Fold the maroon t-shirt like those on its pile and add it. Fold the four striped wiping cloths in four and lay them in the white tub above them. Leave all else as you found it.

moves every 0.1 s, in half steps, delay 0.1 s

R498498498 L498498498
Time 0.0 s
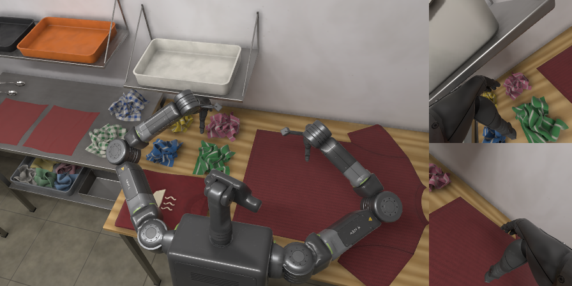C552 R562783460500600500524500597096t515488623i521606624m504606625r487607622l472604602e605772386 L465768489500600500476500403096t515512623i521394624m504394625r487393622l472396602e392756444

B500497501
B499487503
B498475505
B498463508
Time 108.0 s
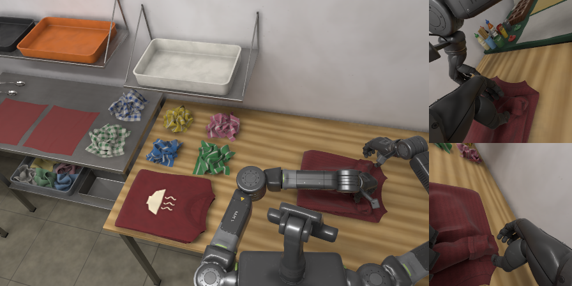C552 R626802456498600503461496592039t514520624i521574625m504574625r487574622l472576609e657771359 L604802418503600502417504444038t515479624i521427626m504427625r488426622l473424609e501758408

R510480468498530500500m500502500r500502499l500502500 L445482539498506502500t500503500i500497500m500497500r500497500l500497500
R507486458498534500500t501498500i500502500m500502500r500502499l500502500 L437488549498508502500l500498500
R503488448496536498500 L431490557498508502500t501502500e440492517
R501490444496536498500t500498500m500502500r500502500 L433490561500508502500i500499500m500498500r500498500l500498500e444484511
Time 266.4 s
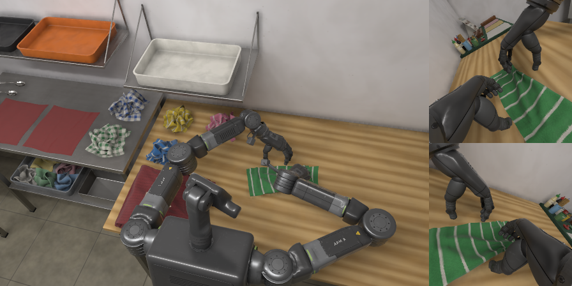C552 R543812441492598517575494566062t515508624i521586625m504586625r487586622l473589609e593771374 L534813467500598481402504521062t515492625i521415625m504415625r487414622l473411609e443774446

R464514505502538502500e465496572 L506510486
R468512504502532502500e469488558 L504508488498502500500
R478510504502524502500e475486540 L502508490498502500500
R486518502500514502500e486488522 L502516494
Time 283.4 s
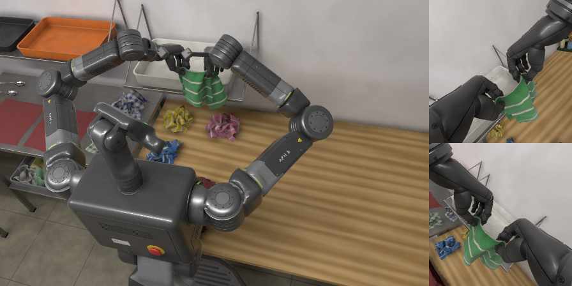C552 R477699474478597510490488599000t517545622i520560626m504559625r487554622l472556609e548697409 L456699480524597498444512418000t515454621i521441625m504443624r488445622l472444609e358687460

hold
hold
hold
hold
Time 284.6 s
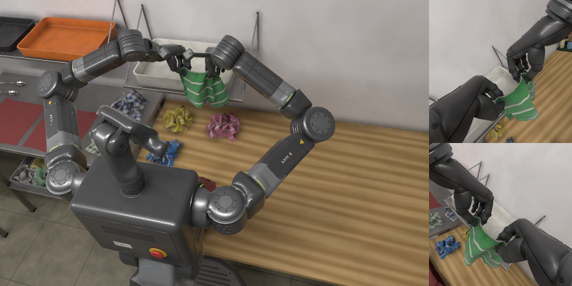C552 R477699475478597510490488599000t517545622i520560626m504559625r487554622l472556609e547696410 L456699480524597498444512418000t515454621i521441625m504443624r488445622l472444609e358688460

hold
hold
hold
R496500502500502500500 L494500502
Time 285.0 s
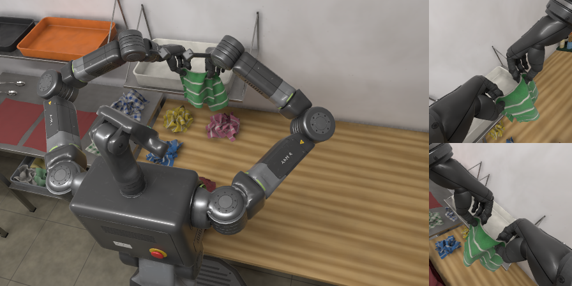C552 R477699475478597510490488599000t517545622i520560626m504559625r487554622l472556609e547696410 L456699480524597498444512418000t515454621i521441625m504443624r488445622l472444609e358688460

R490500506500504500500 L488500508500498500500
R484502512500506500500 L480502514500496500500
R480502514500508500500 L474502520498494500500
R480504516498508500500 L472504522498494500500
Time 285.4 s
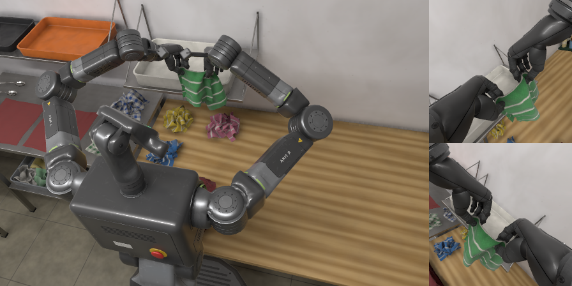C552 R475700477478597510494488599000t517545622i520560626m504559625r487554622l472556609e545696412 L453700483524597498446512417000t515454621i521441625m504443624r488445622l472444609e355689459

R480504518498510500500 L472504522498494500500
R480504518500510500500 L472504522500494502500
R482504516500510500500 L472504520500492502500
R486502512500508500500 L476504516
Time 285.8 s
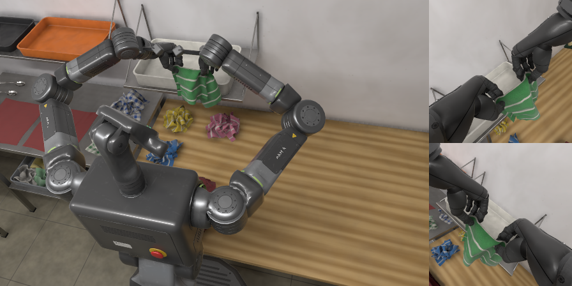C552 R471701481479597511500489599000t517545622i520560626m505559625r487554622l472556609e541695416 L447701487523597498449511415000t515454621i521441625m504443624r488445622l472444609e352690458

R490502508 L482502512500496500500
hold
R502498500 L496498502
R506498498500502500500
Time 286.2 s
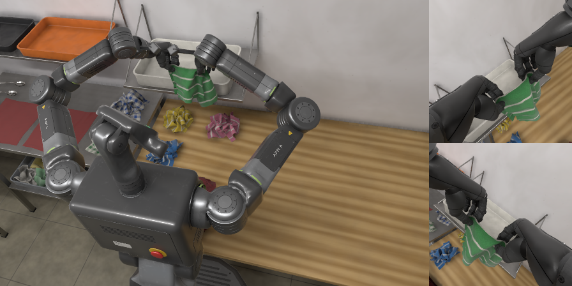C552 R469702482479597511502489599000t517545622i521560626m505559625r487554622l472556609e539695418 L445701489523597499450511414000t515454621i521441625m504443624r488445622l472444609e351691458

hold
hold
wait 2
R504496496
hold
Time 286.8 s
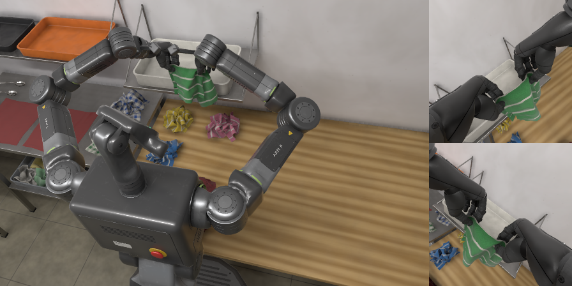C552 R469701483479597511503489599000t517545622i521560626m505559625r487554622l472556609e539695418 L445702489523597499450511414000t515454621i521441625m504443624r488445622l472444609e351691458

R504496498 L498498500
R506498510500498498500 L500498510
R510498524 L504498526500502500500
R511502544500496500500 L509500544500504500500
R515504558500494500500 L513504558500506500500
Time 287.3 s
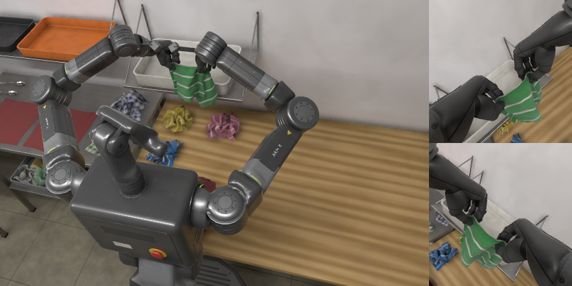C552 R469702487479597511501489599000t517545622i521560626m505558625r487554622l472556609e538695419 L446702494523597498449511414000t515454621i521441625m504443624r488445622l472444609e352692459

R519508564500494500500 L515506564500506500500
R519508564500496500500 L517510564500506500500e532504510
R519514562 L517514562e534504510
R519518560 L517518560e536504511
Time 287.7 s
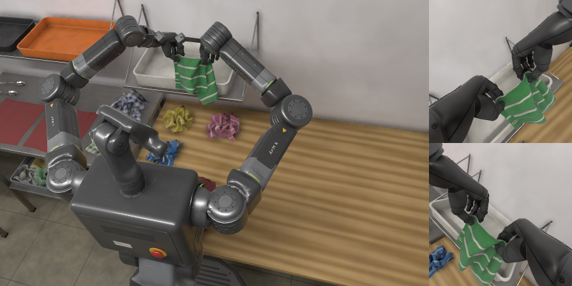C552 R472704500479597509498490600000t517545622i520560626m505558625r487554622l472556609e533696422 L449704507523597497446510416000t515454621i521441625m504443624r488445622l472444609e358693461

R519522556 L515522558
R519526556 L515524556
R519528554500500500500 L515528554500500502500
R517532550498500500500 L515530552498500502500
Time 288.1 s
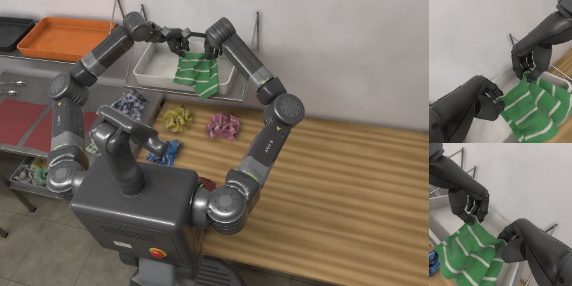C552 R475709512479597509498490600000t517545622i520560626m505558625r487554622l472556609e529698425 L452709518523597496446510416000t515454621i521441625m504443624r488445622l472444609e365695463

R517534546496500500500 L513534546498500502500
R515536540e476506514 L513534540498498502500
R514536534498500498500 L510536534498498502500
R512536528496500498500 L510536528498500504500
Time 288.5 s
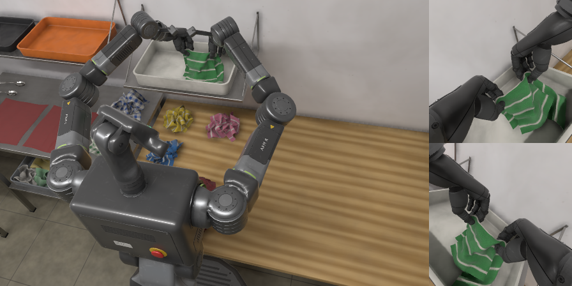C552 R478716521479598506498493600000t517545622i520560626m505558625r487554622l472556609e524700428 L455716527521598494446507416000t515454621i521441625m504443624r488445622l472444609e372698464

R510536524496500500500 L508536524498500502500
R510538522496500500500 L508536524498500502500
R510538520496500500500 L506540520496500502500
R508538516 L506538514
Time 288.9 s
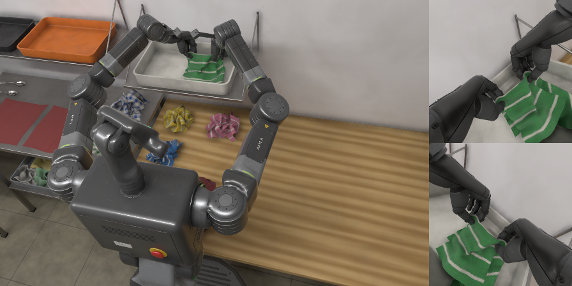C552 R479724526479598503497496600000t517545622i520560626m505558625r487554622l472556609e519702430 L456724532520598492446504416000t515454621i521441625m504443624r488445622l472444609e378700464

R508532508498500500500 L504532508498500502500
R506524502498500500500 L502522504
R504512500 L500512500
R502504498
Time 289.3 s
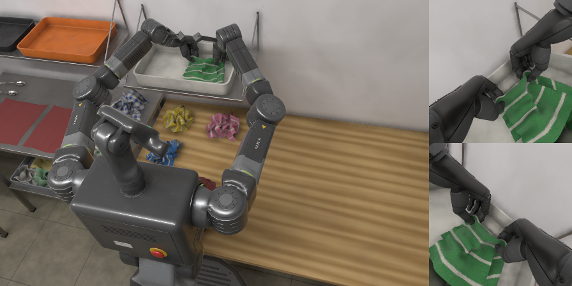C552 R480729527479598501497498600000t517545622i520560626m505558625r487554622l472556609e518704431 L457730534519598490446502416000t515454621i521441625m504443624r488445622l472444609e379703465

hold
hold
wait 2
R502486494 L498484494e502486500
R502470490502500500500 L498468490502500500500
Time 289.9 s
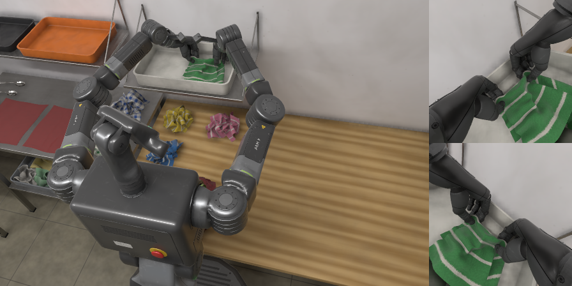C552 R480729527479598501497498600000t517545622i520560626m505558625r487554622l472556609e518704431 L456729534519598491446502416000t515454621i521441625m504443624r488445622l472444609e379702465

R500448482506500500500 L496446484504500498500
R498434476508500500500 L494436478504500496500
R496422472508500500500 L492422474506500496500
R496416470506500500500 L492414470506500496500
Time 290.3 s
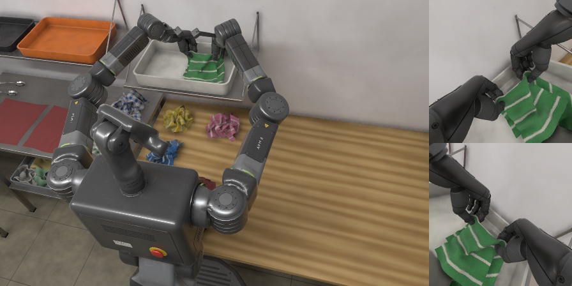C552 R479718524479598506497494600000t517545622i520560626m505558625r487554622l472556609e521700429 L456718531521598493446506416000t515454621i521441625m504443624r488445622l472444609e376697464

R494406468506502500500 L490404468506500496500
R495396464506500500500e506446490 L491398464504500496500e490450492
R495398458506500500500 L493396458504500496500
R495404448506500500500 L491402450504500498500
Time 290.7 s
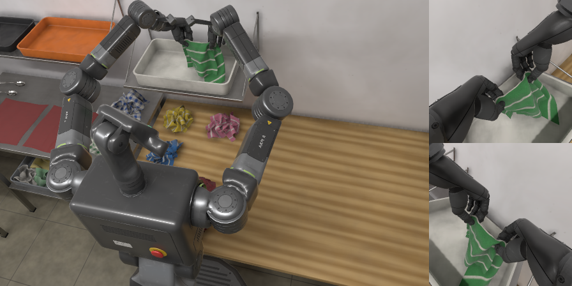C552 R478699518479597510498490599000t517545622i520560626m505558625r487554622l472556609e523691427 L454699524523597497446510416000t515454621i521441625m504443624r488445622l472444609e373689463

R493422436 L491422438504500498500
R493442424 L489442424
R491458404500500500500 L487458404
R492466390e553490463 L488464390e454480487
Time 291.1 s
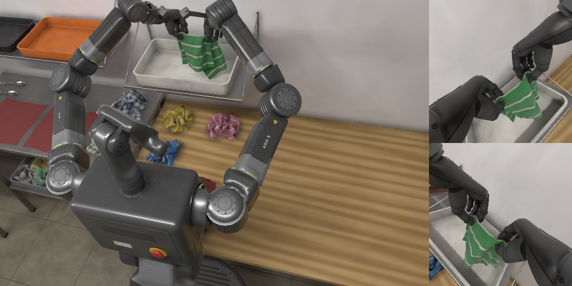C552 R476687504479597512498488599000t517545622i520560626m505558625r487554622l472556609e529687423 L453687511524597499447512416000t515454621i521441625m504443624r488445622l472444609e367684461

R496472384 L494472386
R504478386 L502478388
R514484392 L512484394
R523488402 L521488402
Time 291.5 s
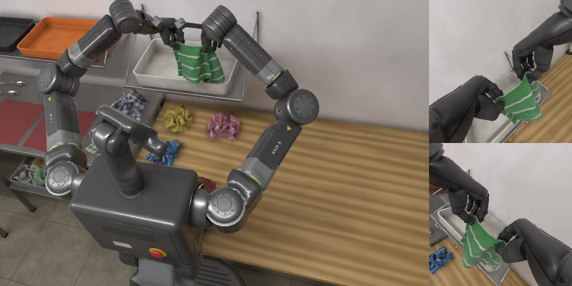C552 R476683483479597512498487599000t517545622i520560626m505558625r487554622l472556609e539686415 L453683489524597499447513416000t515454621i521441625m504443624r488445622l472444609e361680459

R527492420 L525492418
R525496440 L523494438
R515498464 L513496464
hold
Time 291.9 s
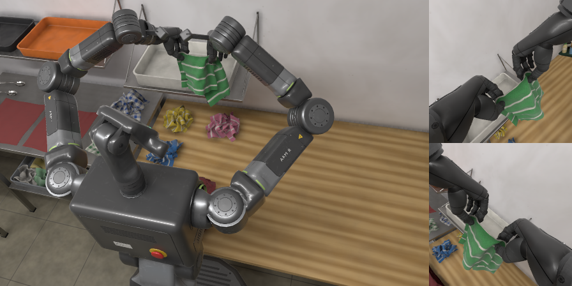C552 R481682471478597512498487599000t517545622i520560626m505558625r487554622l472556609e546687409 L458682477524597499447512416000t515454621i521441625m504443624r488445622l472444609e364678458

hold
hold
hold
hold
